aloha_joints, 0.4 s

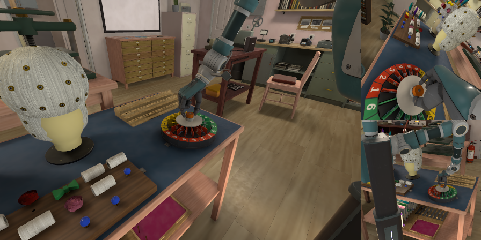R joints 42 114 -113 104 -151 -25 -145, 170 -502 93, 0 0 -100, 94 34 0, 20, tips 15 20 124, 15 67 125, 6 44 74, -10 40 66, -22 39 59. Torso joints 741. Base. Camera 272 102 414, -10 -86 -50, -100 9 4
[0.734, 1.990, -1.965, 1.820, -2.641, -0.435, -2.525, 0.21, 0.015, 0.020, 0.124, 0.015, 0.067, 0.125, 0.006, 0.044, 0.074, -0.010, 0.040, 0.066, -0.022, 0.039, 0.059, 0.741, 0.000, 0.000, 0.000]

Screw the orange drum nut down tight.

[0.735, 1.991, -1.966, 1.820, -2.640, -0.433, -2.525, 0.18, 0.015, 0.020, 0.124, 0.016, 0.061, 0.125, 0.006, 0.043, 0.074, -0.010, 0.040, 0.065, -0.022, 0.039, 0.059, 0.741, 0.000, 0.000, 0.000]
